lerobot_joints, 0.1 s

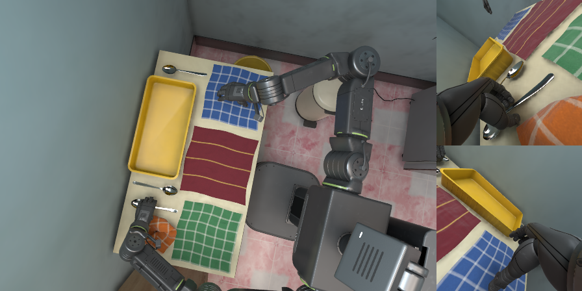R joints 110 88 -100 126 -107 69 -138, 451 -346 142, 0 0 -100, 100 0 0, 81, tips 13 -10 103, 18 89 104, 3 90 105, -11 90 102, -24 88 86. L joints 82 23 -89 45 120 -65 -75, 651 119 16, 8 1 -100, -6 100 0, 22, tips 13 -22 105, 18 -57 106, 3 -56 105, -10 -58 102, -23 -59 92. Torso joints 588. Base. Camera 442 -116 995, 2 -7 -100, -97 -26 0
{"right_j1.pos": 110.3, "right_j2.pos": 87.9, "right_j3.pos": -100.1, "right_j4.pos": 126.4, "right_j5.pos": -107.2, "right_j6.pos": 69.0, "right_j7.pos": -138.3, "right_grip.pos": 100, "right_thumb_x.pos": 12.5, "right_thumb_y.pos": -10.3, "right_thumb_z.pos": 103.3, "right_index_x.pos": 17.8, "right_index_y.pos": 89.0, "right_index_z.pos": 104.3, "right_middle_x.pos": 3.3, "right_middle_y.pos": 89.6, "right_middle_z.pos": 105.3, "right_ring_x.pos": -10.6, "right_ring_y.pos": 89.9, "right_ring_z.pos": 102.2, "right_little_x.pos": -23.7, "right_little_y.pos": 87.8, "right_little_z.pos": 85.8, "left_j1.pos": 82.3, "left_j2.pos": 22.7, "left_j3.pos": -89.1, "left_j4.pos": 45.3, "left_j5.pos": 120.5, "left_j6.pos": -65.3, "left_j7.pos": -74.8, "left_grip.pos": 27, "left_thumb_x.pos": 12.7, "left_thumb_y.pos": -22.2, "left_thumb_z.pos": 104.5, "left_index_x.pos": 17.6, "left_index_y.pos": -56.7, "left_index_z.pos": 105.5, "left_middle_x.pos": 3.4, "left_middle_y.pos": -56.2, "left_middle_z.pos": 105.4, "left_ring_x.pos": -10.5, "left_ring_y.pos": -57.5, "left_ring_z.pos": 102.3, "left_little_x.pos": -23.1, "left_little_y.pos": -59.1, "left_little_z.pos": 91.7, "t1.pos": 588.3, "forward.pos": 0.0, "left.pos": 0.0, "turn_left.pos": 0.0}

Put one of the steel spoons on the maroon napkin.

{"right_j1.pos": 110.3, "right_j2.pos": 87.9, "right_j3.pos": -100.1, "right_j4.pos": 126.4, "right_j5.pos": -107.2, "right_j6.pos": 69.0, "right_j7.pos": -138.3, "right_grip.pos": 100, "right_thumb_x.pos": 12.5, "right_thumb_y.pos": -10.3, "right_thumb_z.pos": 103.3, "right_index_x.pos": 17.8, "right_index_y.pos": 89.0, "right_index_z.pos": 104.3, "right_middle_x.pos": 3.3, "right_middle_y.pos": 89.6, "right_middle_z.pos": 105.3, "right_ring_x.pos": -10.6, "right_ring_y.pos": 89.9, "right_ring_z.pos": 102.2, "right_little_x.pos": -23.7, "right_little_y.pos": 87.8, "right_little_z.pos": 85.8, "left_j1.pos": 82.3, "left_j2.pos": 22.7, "left_j3.pos": -89.1, "left_j4.pos": 45.4, "left_j5.pos": 120.4, "left_j6.pos": -65.2, "left_j7.pos": -74.8, "left_grip.pos": 26, "left_thumb_x.pos": 12.8, "left_thumb_y.pos": -22.3, "left_thumb_z.pos": 104.5, "left_index_x.pos": 17.6, "left_index_y.pos": -56.4, "left_index_z.pos": 105.7, "left_middle_x.pos": 3.4, "left_middle_y.pos": -55.7, "left_middle_z.pos": 105.4, "left_ring_x.pos": -10.5, "left_ring_y.pos": -58.2, "left_ring_z.pos": 102.2, "left_little_x.pos": -23.1, "left_little_y.pos": -59.1, "left_little_z.pos": 91.6, "t1.pos": 588.3, "forward.pos": 0.0, "left.pos": 0.0, "turn_left.pos": 0.0}
